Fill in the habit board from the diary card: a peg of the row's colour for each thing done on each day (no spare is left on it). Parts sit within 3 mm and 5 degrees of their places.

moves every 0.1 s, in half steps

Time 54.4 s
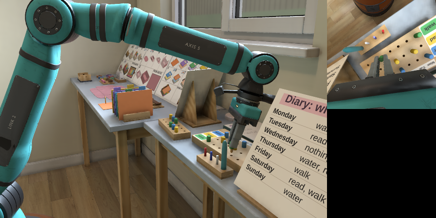C517 R551590450473596498492500600012

hold
hold
R498500501
R498504501
R499508504
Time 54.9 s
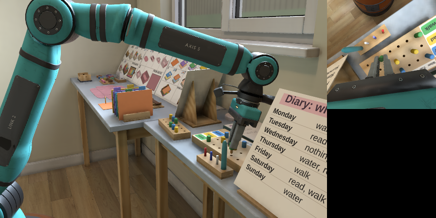C517 R551591450473596498492500600012

R499510502
R498510501
R498510499
R496510501
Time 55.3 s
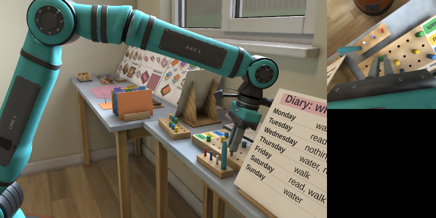C517 R551593451473596498492500600012

R498510501
R498512501
R498512499
R498510499
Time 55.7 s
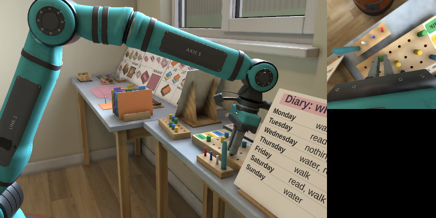C517 R551596451473596498492500600012

R498506499
hold
hold
R498500501500500500514
R498500501500500500508
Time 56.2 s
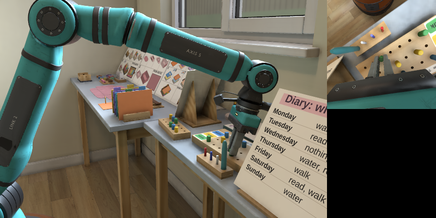C517 R551596451472596498492500600021

hold
hold
R498492499
R498476499
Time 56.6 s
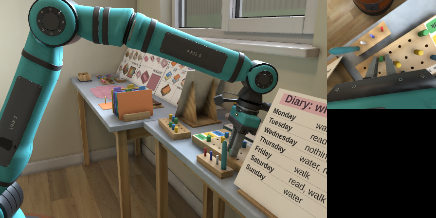C517 R551596451472596498492500600020

R498458499
R498438499
R492430506
R478436527500498500500
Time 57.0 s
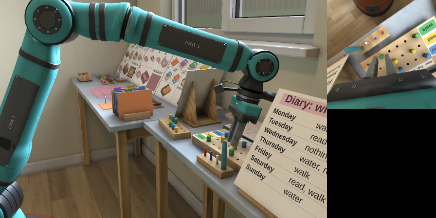C517 R550587451473596498492500600020

R460448551500494500500
R440468576500492500500
R430482590500490500500
R423492598500488500500
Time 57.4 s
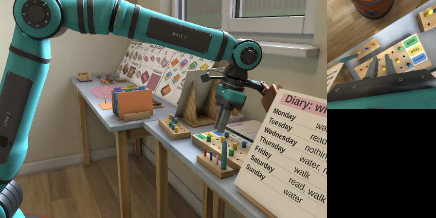C517 R541582463473596496488500599020

R421496600500486500500
R420496602500484500500
R420494602502484501500
R420492602502484501500
